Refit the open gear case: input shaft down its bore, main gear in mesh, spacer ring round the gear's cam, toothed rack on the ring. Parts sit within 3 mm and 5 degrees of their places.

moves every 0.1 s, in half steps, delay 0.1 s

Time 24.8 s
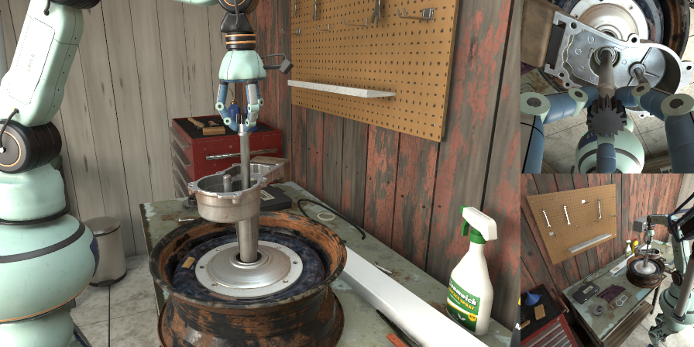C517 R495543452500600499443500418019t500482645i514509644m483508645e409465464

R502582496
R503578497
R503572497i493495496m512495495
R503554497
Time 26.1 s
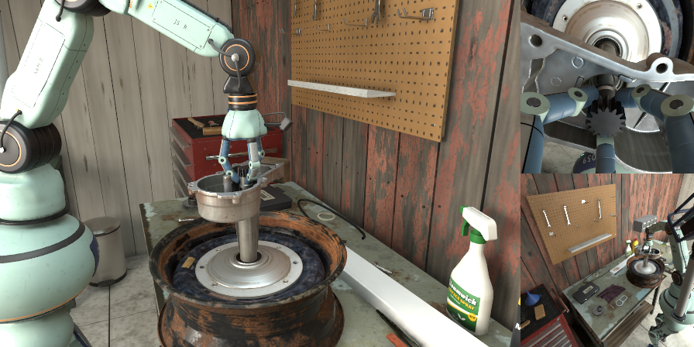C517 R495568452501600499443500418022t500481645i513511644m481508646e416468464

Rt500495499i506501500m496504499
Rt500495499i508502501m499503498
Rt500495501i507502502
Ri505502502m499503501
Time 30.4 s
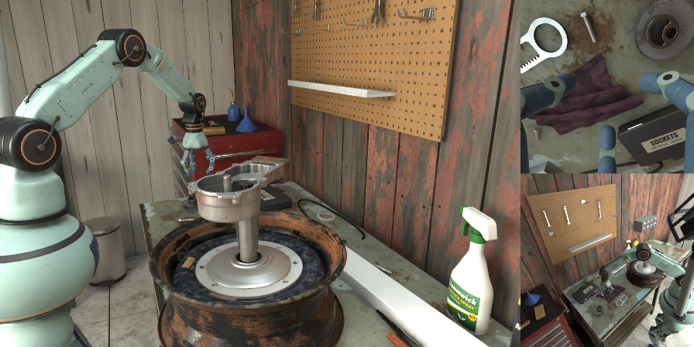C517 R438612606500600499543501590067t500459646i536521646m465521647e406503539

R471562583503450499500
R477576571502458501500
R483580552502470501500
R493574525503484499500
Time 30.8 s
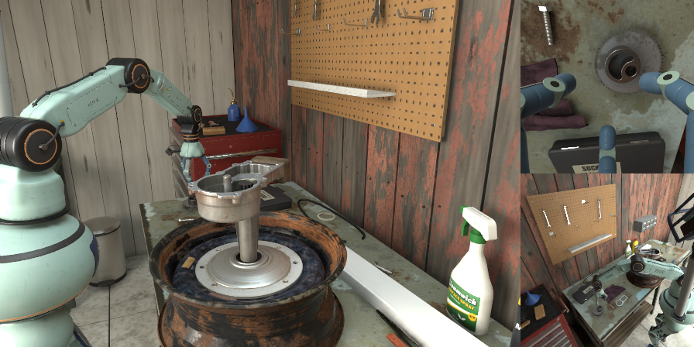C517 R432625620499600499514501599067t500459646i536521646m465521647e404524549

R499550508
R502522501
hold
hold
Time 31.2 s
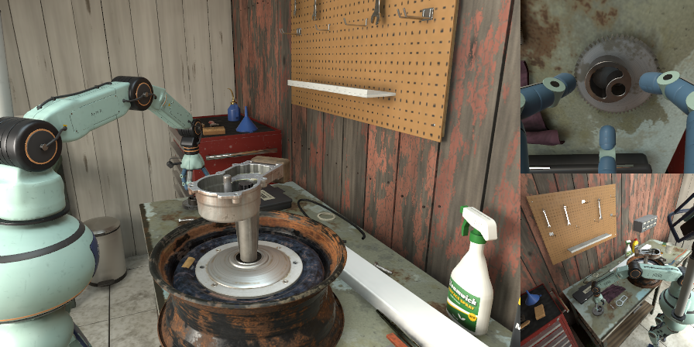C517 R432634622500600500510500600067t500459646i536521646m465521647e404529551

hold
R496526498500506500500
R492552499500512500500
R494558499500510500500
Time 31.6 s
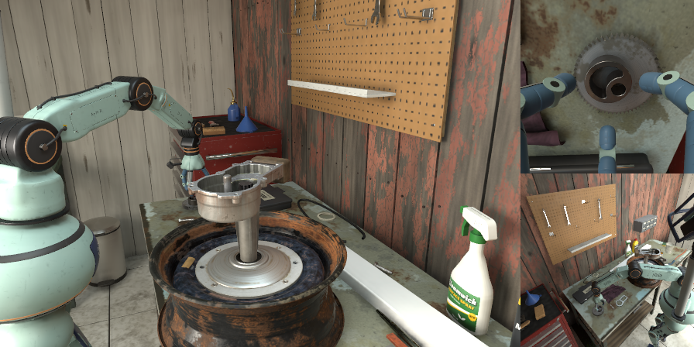C517 R431638622500600500513500599067t500459646i536521646m465521647e404532552

R497546501
R500528500
R500510500
hold
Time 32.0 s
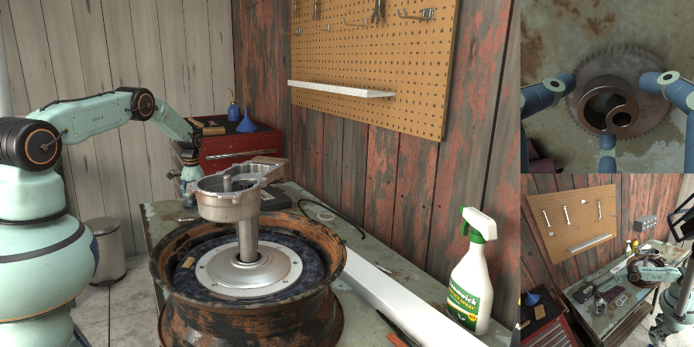C517 R431646622500600500516500599066t500459646i536521646m465520646e404537552

hold
Rt500504500i496498500m504497500
hold
Rt500504500i496498500
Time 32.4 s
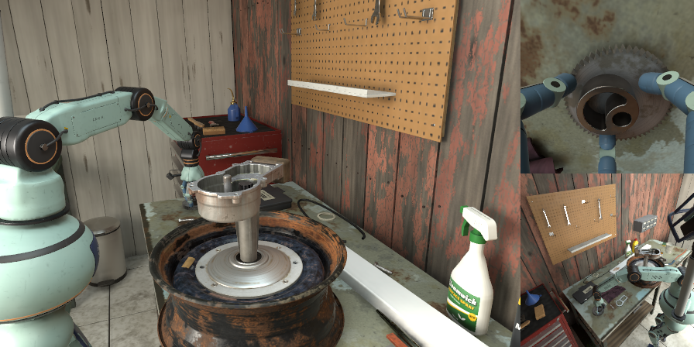C517 R431646622500600500516500599061t500462646i534520646m467519646e404537552

Rt500504500i496498500m504498500
Rt500504500i496498500m504498500
Rt500504500i496498500
Rt500504500i496497500m499500500
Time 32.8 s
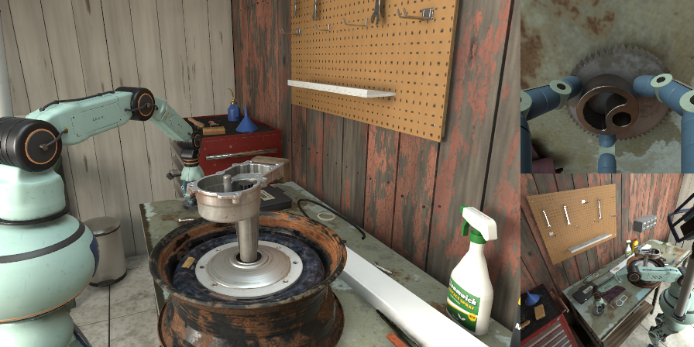C517 R431646622500600500516500599053t500467646i530517647m469518646e404537552

Rt500501500i496497500
Rt500506499i492495498m509495498
Rt500518494i477487490m526486490
Rt500530486i465480478m539478478
Rt500532484i462478475m540477475
Ri462479475
Rt500530485
Rm539478476
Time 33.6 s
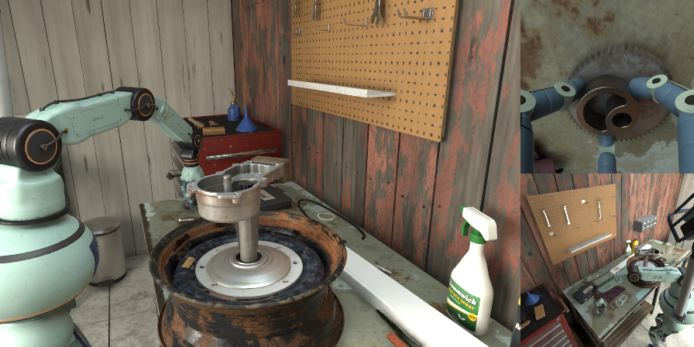C517 R431646622500600500516500599048t500469646i527515646m471517646e404537552

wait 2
R500500500499506502500
R500500500500512500500
R497500501500520500500
R496500500499528502500i461481476
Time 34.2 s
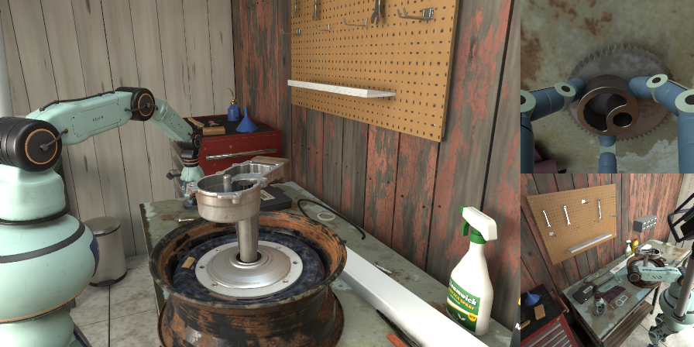C517 R430646622501600501522499597048t500470646i528515646m471517646e403537552

R496500500499534502500
R496500500500538500500
R496500500500542500500
R496500500499542502500
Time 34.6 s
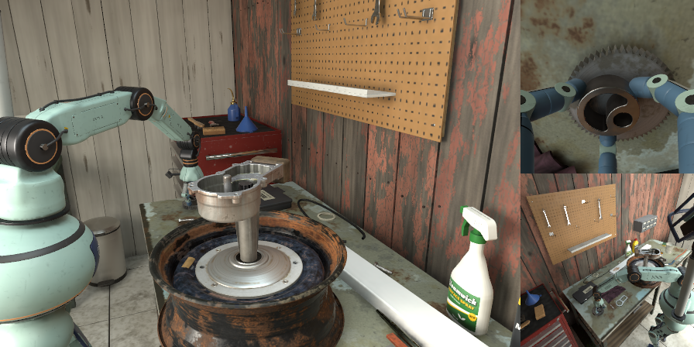C517 R429646622501600501547499588048t500470645i528516646m471517646e403537553

R495500502499542502500
R495500502499542502500
R495500502499542502500
R497500503500542500500i460481475m537476476
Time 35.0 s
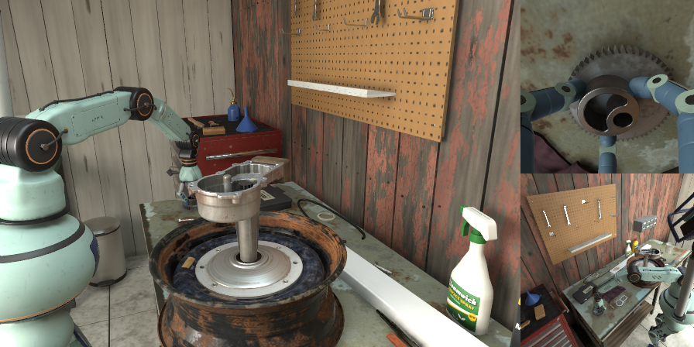C517 R428646623500600500573500569048t500470645i528516646m471518646e402537553

R497500503500540500500
R497500503499540502500
R496500505499542502500
R498500505499542502500
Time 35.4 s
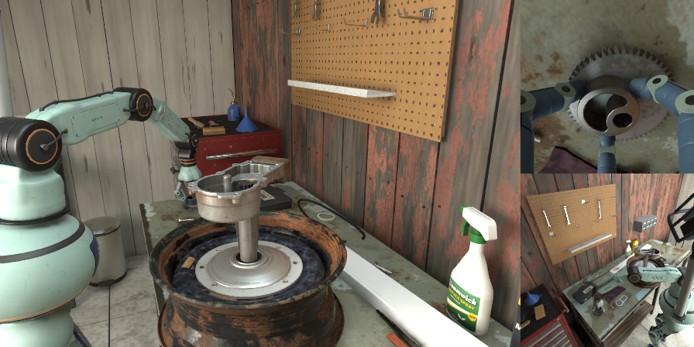C517 R428646624500600500590500543048t500470645i527516646m471516646e402538553

R498500505499542502500
R498500504500542500500i461482476m539478476
R498500504500542500500
R498500504499540502500
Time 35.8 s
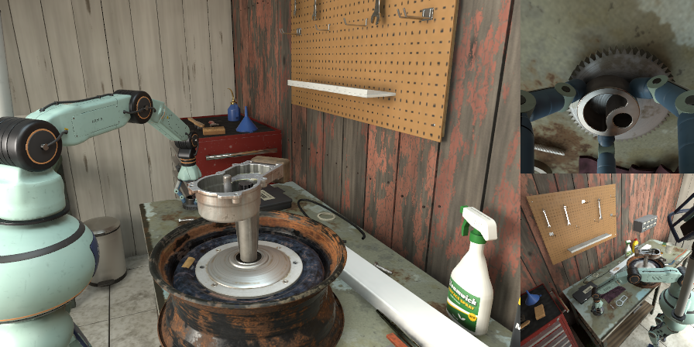C517 R427646625501600500600499508048t500470645i527516646m470516646e401540554

R499498506499540502500
R499500506500542500500
R500500504500542500500
R501498503499542502500
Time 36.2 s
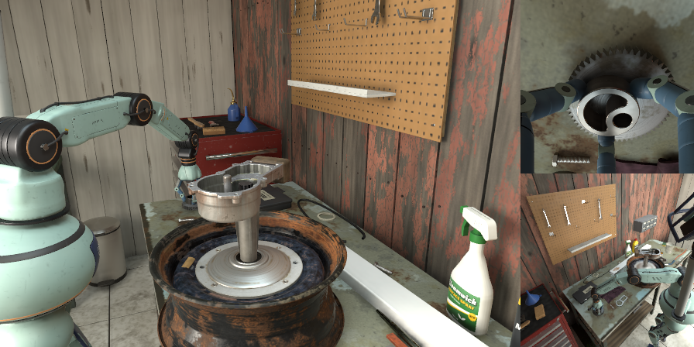C517 R427646626501600500598499481048t500470645i527516646m470516646e401542554

R503500503501542503500
R502500505501542503500m540479475
R503498503502540505500
R506496501505536509500
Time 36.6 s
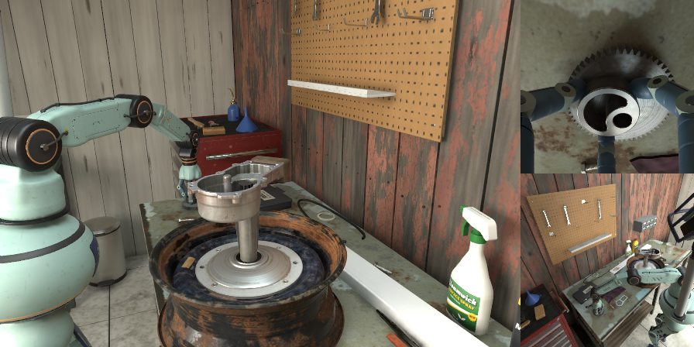C517 R428646627500600500587500451048t500470645i527516646m471516646e402544554

R511494496511524518500
R513492491519510526500
R515490487524502530500
R517488486525500533500
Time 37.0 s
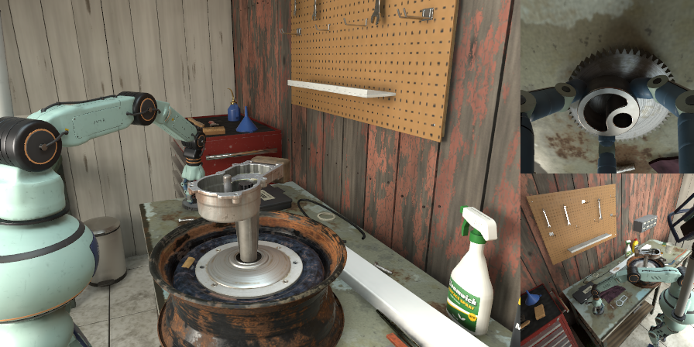C517 R429645626486598511578518440048t500470645i527516646m471517646e409538550

R519484487525500533500
R519478487525500531500
R522478486525498531500
R524480485526498534500
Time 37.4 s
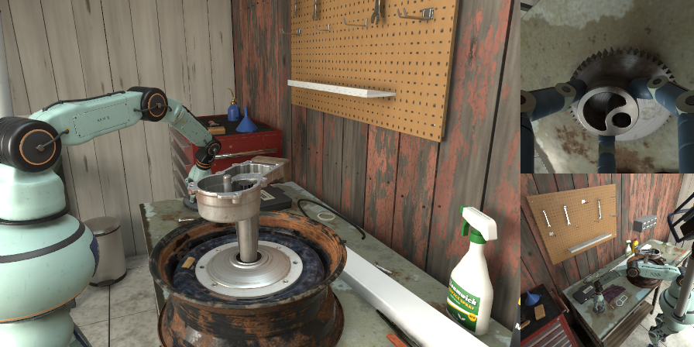C517 R432642624464589527570545445048t500470645i527517646m470517646e418537544

R524482485526500534500
R524484485527500532500
R523484484525500531500t500528486i461481475m541480475
R520480485523498528500
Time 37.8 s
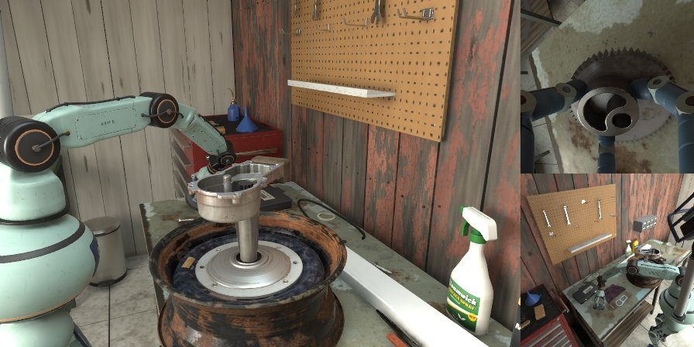C517 R436638621445572542557569455048t500471645i527517646m470517646e427544538

R512468492515498516500
R503456497
R501464498t500524488
R502480496501500503500
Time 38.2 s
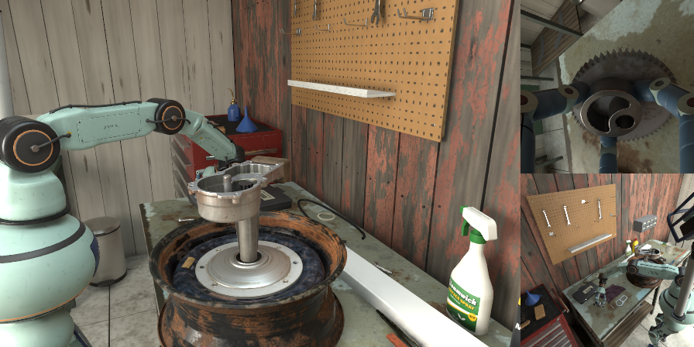C517 R438632620438563547550578462048t500473644i526520646m470519646e429542536

hold
hold
R502472496
R501444494
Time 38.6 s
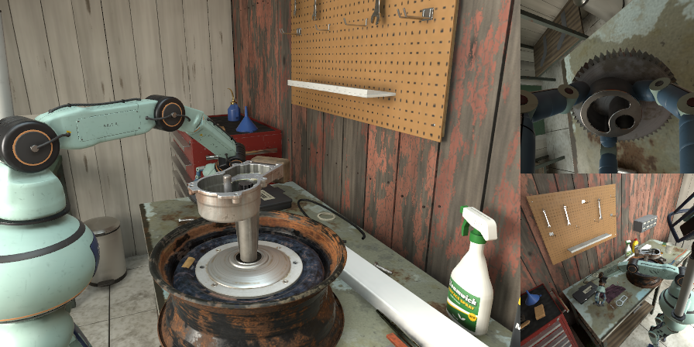C517 R438631620437562547549578462048t500474644i527520646m470520646e430541536

R504420482500504500500t499523489
R507412466500506500500
R513412447500510500500
R513420431500514500500
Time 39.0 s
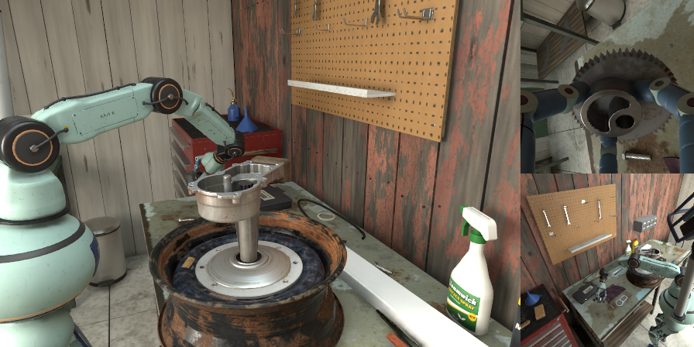C517 R439614615440562550548578460048t500473644i527520646m470519646e429520530

R517432418500516500500
R518440412499516502500
R519446410499516502500m542478474
R519446410499516502500
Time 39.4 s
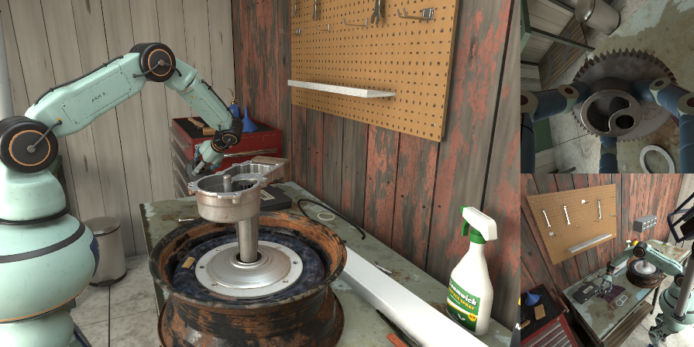C517 R443601598446562557542578455048t500473644i527520646m470519646e429500518

R517444409499516502500
R517446409500516500500
R519446410498518499500
R519446410497518501500t499522490
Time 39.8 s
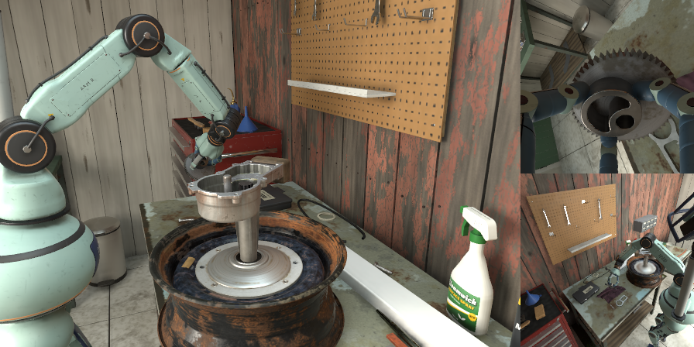C517 R448590579455562564536579449048t500474644i527520646m470520646e425485503

R519446410499516502500
R519448410500516500500
R519446410500518500500
R517446409499518502500
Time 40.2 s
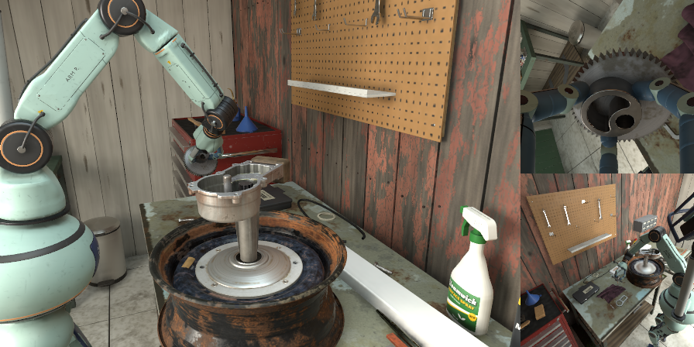C517 R452579560464562570528578445048t500473644i527519646m470520646e419474490

R517446409499516502500
R518446412499516502500t499522490m542478473
R518446412500518500500
R519446410500518500500
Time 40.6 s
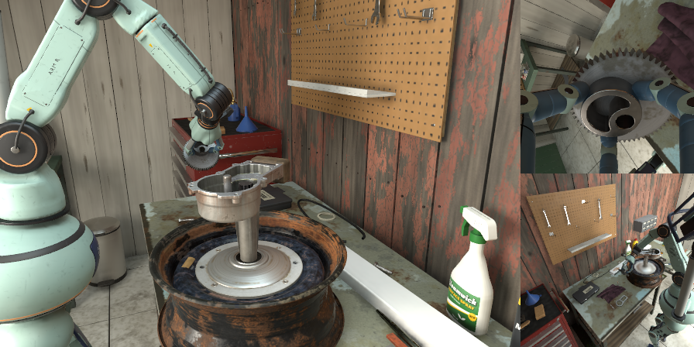C517 R456568540474562574520578441048t500473644i527519646m470520646e410466478

R519448410500518500500
R519448410499518502500
R519450410499516502500
R519450410500518500500
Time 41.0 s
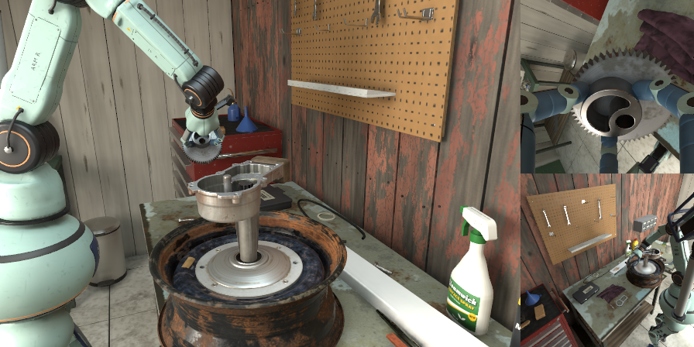C517 R461556519486562577510578439048t500473644i527519646m470520646e402461470

R520452408500518500500t499521491m543478473
R520452408499518502500
R520454408499518502500
R521456406500520500500
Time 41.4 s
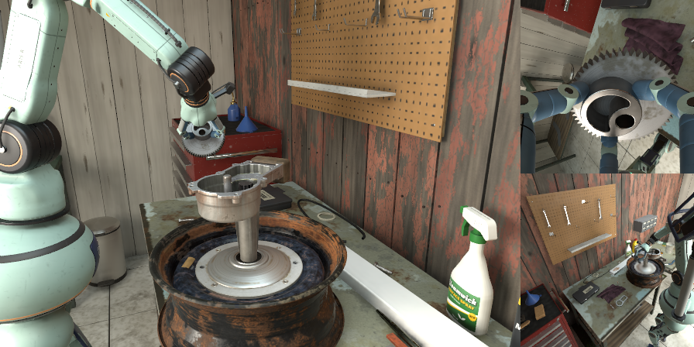C517 R465547501496562578502578438048t500473645i527519646m470520646e396459465

R520460403500520500500
R520462402500520500500
R522464402500520500500
R522468402500520500500
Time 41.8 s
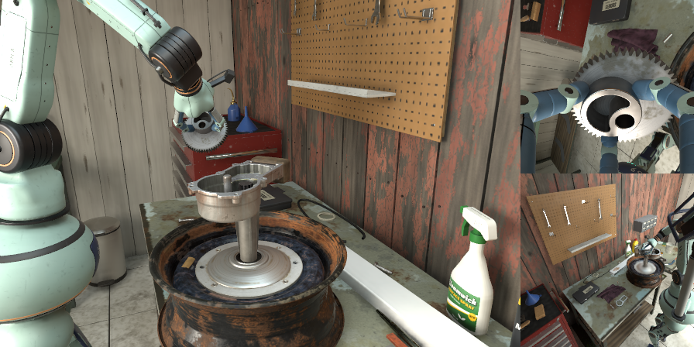C517 R470539478509562578492578439048t500473645i527519646m470520646e393458461

R520474402499520502500
R521478400499522502500
R523486396500522500500
R522492398500522500500
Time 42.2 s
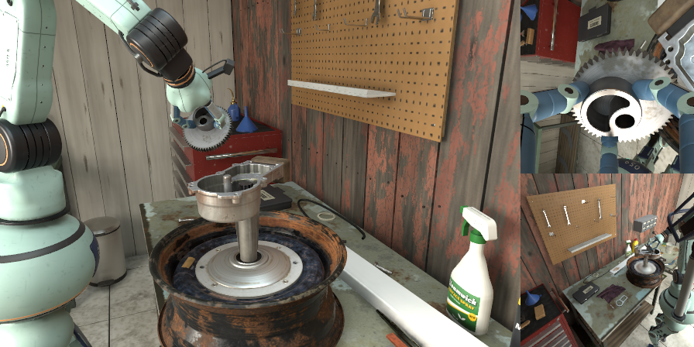C517 R474535459520562576483578440048t500473645i527519646m470520646e395460455

R522492398500522500500
R522494398500522500500
R521504404500520500500t499520491i460480474m543478472
R518514416500518500500
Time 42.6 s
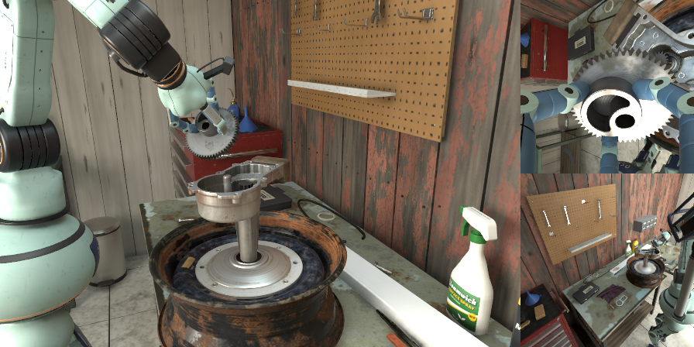C517 R479534438532562572473578444048t500473645i527519646m471520646e399463446

R512528444498512499500
R504534476498506499500
R501522494
hold
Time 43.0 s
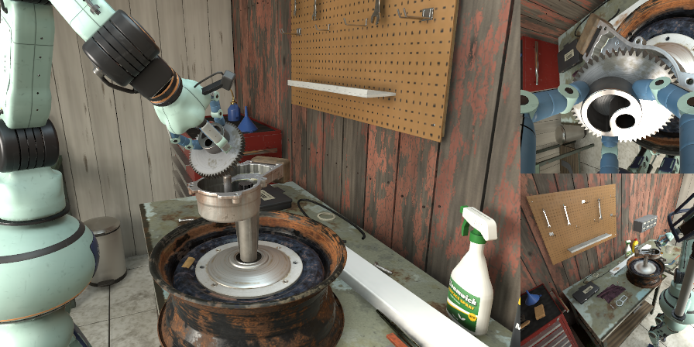C517 R481541428537562569469578446048t500473645i527519646m471520646e402465441

R498498499
R498496499
R498498499t499520492m542478472
R496508500500502500500
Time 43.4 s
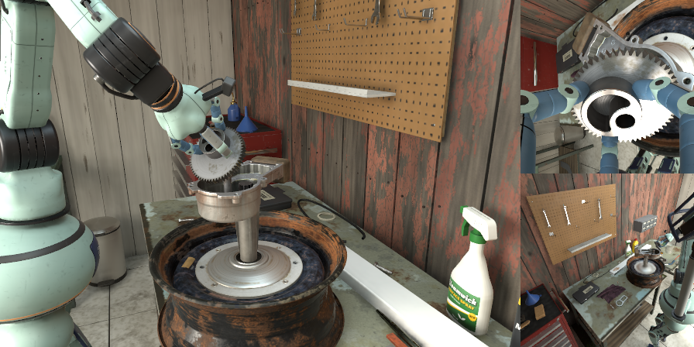C517 R482542428537563569469578445048t500473645i527519646m471520646e402465441

R493520501500506500500
R495518502497504503500
R498510504494502504500
R503504508489500506500
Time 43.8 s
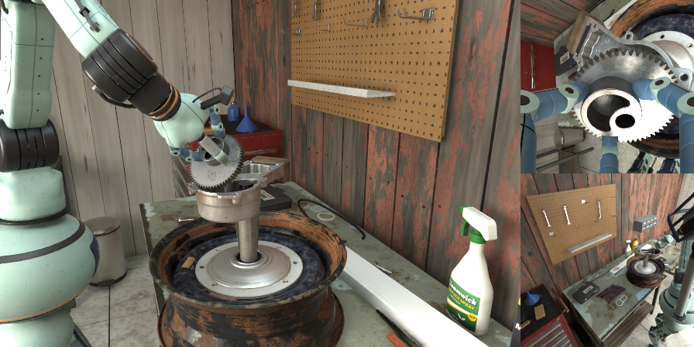C517 R481546428538564567467577445048t500473645i527519646m471520646e402465441

R505502513482500510500
R506502516479500512500
R507502519476500513500
R509504519474500514500t499520491i459481475
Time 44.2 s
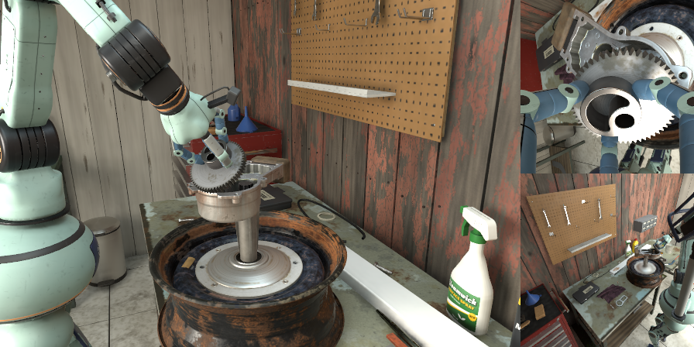C517 R482548431532575557461566435048t500473646i527519646m471520646e401463447

R509504519474500514500
R508504517476500513500
R507504514480500511500
R506504511483500508500
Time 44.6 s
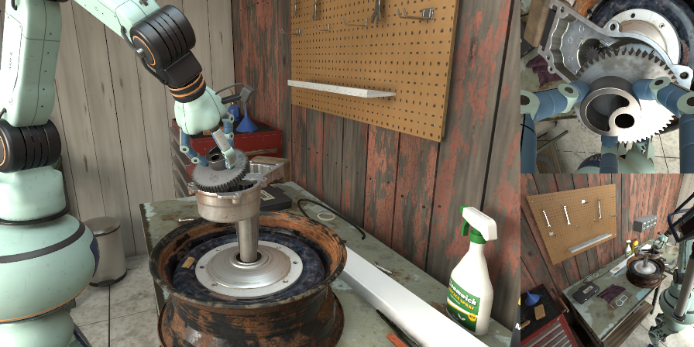C517 R484551434524588542455548424048t500473646i527519646m471520646e401462452

R505504509486500507500
R505502509491500505500
R506504511494500504500
R506506511491500505500
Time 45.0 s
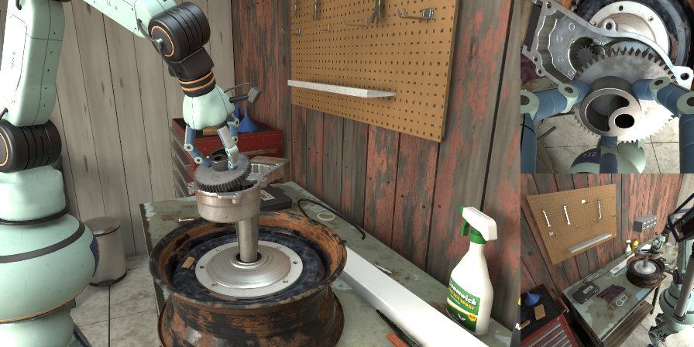C517 R485552436520592533453539420048t500472646i527518646m471519646e402462455

R503506508488500508500
R503504508482500510500
R505506509479500512500
R505510509476500513500t499522491i459484475m542479472
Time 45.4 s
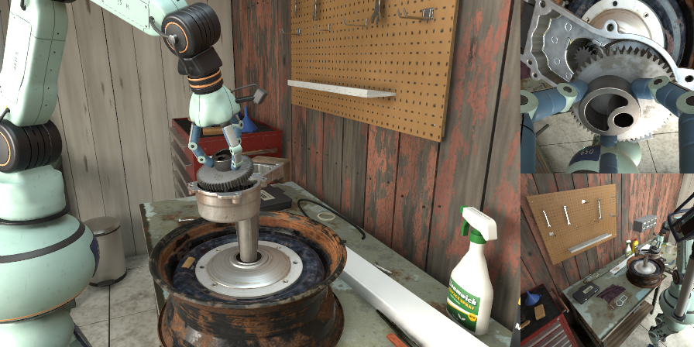C517 R486553438514596523452527417048t500471646i528517646m471519646e403462457

R503512508476500513500
R502516505479500512500
R501520503484500510500
R499520502489500506500
